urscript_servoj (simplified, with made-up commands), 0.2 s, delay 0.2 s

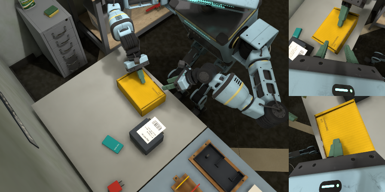R joints 117 37 -83 108 -87 57 -9, 513 -21 86, 14 61 -78, 98 -21 1, 0. L joints 112 56 -72 136 -110 59 6, 459 96 136, 46 -59 -67, -89 -31 -33, 52. Torso joints 357. Base. Camera 931 468 1116, -31 -36 -88, -75 66 0
right: servoj([2.0395, 0.6421, -1.4560, 1.8855, -1.5149, 0.9887, -0.1484])
right: rq_move(255)
left: servoj([1.9583, 0.9704, -1.2646, 2.3761, -1.9166, 1.0227, 0.1082])
left: rq_move(134)
set_torso([0.357])
set_base([0.000, 0.000, 0.0000])

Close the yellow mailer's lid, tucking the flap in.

right: servoj([2.0921, 0.7211, -1.3884, 1.9121, -1.4077, 1.0783, -0.1898])
right: rq_move(166)
left: servoj([1.8937, 1.1485, -1.2617, 2.3743, -2.0221, 0.8665, -0.2169])
set_base([0.000, 0.000, -0.0001])
